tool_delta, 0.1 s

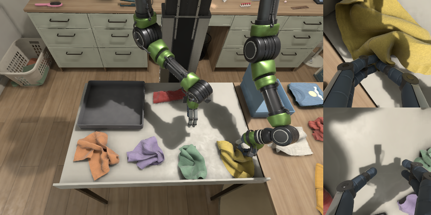R 168 805 486, 1 98 -19, 9 -19 -98, 49, tips 0 -9 146, 12 57 147, -12 57 147. L 417 835 314, 1 100 -5, -87 3 50, 0, tips 0 6 143, 12 -6 145, -12 -7 145. Base. Camera 868, 3 83 55, 100 -3 0

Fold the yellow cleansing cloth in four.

R500499500500500500499t500500500i500500500m500500500 L505506453508513502500t500492497i500506498m500506497 B500500500
